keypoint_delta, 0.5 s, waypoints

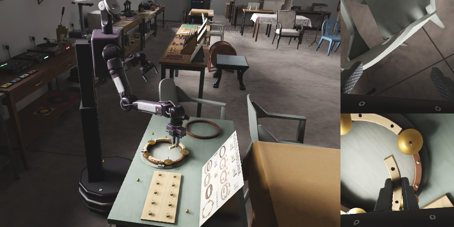R 59 872 1336, 0 100 1, 77 1 -64, 13. L -128 778 2233, 42 88 23, -68 47 -56, 110. Base. Camera 973, 2 45 89, 100 -3 0

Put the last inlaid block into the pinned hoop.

R502511481511500491489499505 L500500500 B500500500
